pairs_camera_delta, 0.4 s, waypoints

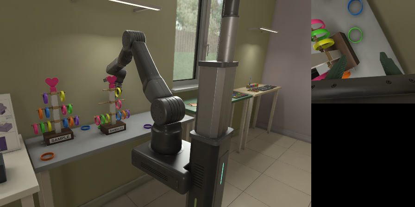R -312 -3 1330, -28 96 3, -29 -12 95, 72. Base. Camera 522, 3 -96 -27

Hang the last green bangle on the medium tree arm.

position x=-47 y=+10 z=-32 rotation rx=+4.9 ry=+12.3 rz=-10.9 | base forward=+0 left=+0 turn_left=+0.0
